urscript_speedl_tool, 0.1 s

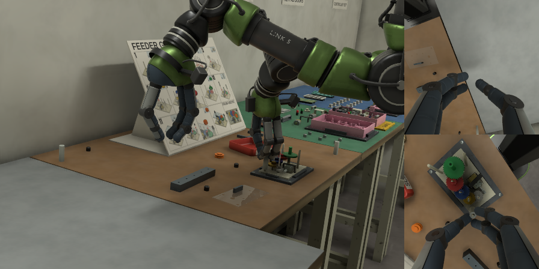R 171 336 1196, 11 99 5, 43 0 -90, 0, tips 0 -8 146, 12 13 147, -12 5 145. L -41 243 941, 0 100 0, -81 0 -59, 13, tips 0 16 145, 12 -14 147, -12 -14 146. Base. Camera 391, 2 25 97, 100 -9 0

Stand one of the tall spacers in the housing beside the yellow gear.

speedl(in_tool([-0.002, -0.001, 0.006, 0.00, 0.00, 0.00]), a=5) # right
rq_move(255) # right
set_thumb([0.000, 0.000, 0.000]) # right
set_index([0.000, 0.000, 0.000]) # right
set_middle([0.000, 0.000, 0.000]) # right
speedl(in_tool([0.000, 0.000, 0.000, 0.00, 0.00, 0.00]), a=5) # left
rq_move(230) # left
set_thumb([0.000, 0.000, 0.000]) # left
set_index([0.000, 0.000, 0.000]) # left
set_middle([0.000, 0.000, 0.000]) # left
set_base([0.000, 0.000, 0.00])
